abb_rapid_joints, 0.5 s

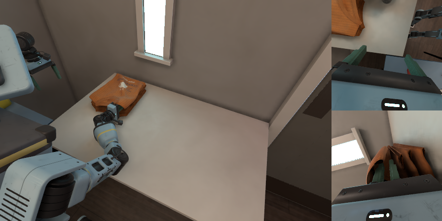R joints 69 4 -67 65 -46 -60 4, 704 -43 81, 99 -12 -8, -8 2 -100, 16. L joints 120 51 -73 101 108 -99 -42, 482 236 311, -3 -24 -97, -99 12 0, 108. Torso joints 424. Base. Camera -14 -581 887, 68 23 -70, 37 -93 5
T_ROB_R: MoveAbsJ [69.5,4.4,-67.1,65.2,-45.6,-60.3,4.1], vmax, fine, tool0;
T_ROB_R: g_MoveTo 15.5;
T_ROB_L: MoveAbsJ [119.9,51.4,-73.5,101.5,107.5,-99.5,-42.3], vmax, fine, tool0;
T_ROB_L: g_MoveTo 108.0;
Set_torso [424.4];
Set_base [0.0,0.0,0.0];

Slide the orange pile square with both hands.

T_ROB_R: MoveAbsJ [68.8,5.0,-67.2,67.2,-45.6,-61.3,3.3], vmax, fine, tool0;
Set_base [0.2,0.0,0.0];
